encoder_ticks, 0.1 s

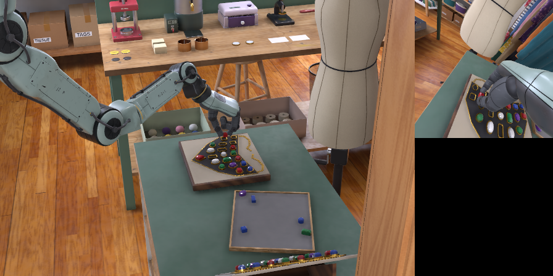R joints -30 32 66 -26 -70 54, 725 296 67, 5 10 -99, 94 -34 1, 2, tips 19 41 149, 21 72 150, 8 53 84, -13 49 75. Torso joints 766. Camera 53 -1232 993, 32 81 -49, 92 -39 -3
1705,2415,2803,1753,1248,2666,2,19,41,149,21,72,150,8,53,84,-13,49,75,766

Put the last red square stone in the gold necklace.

1702,2418,2786,1774,1288,2637,0,20,45,148,21,69,149,8,53,85,-13,49,75,766
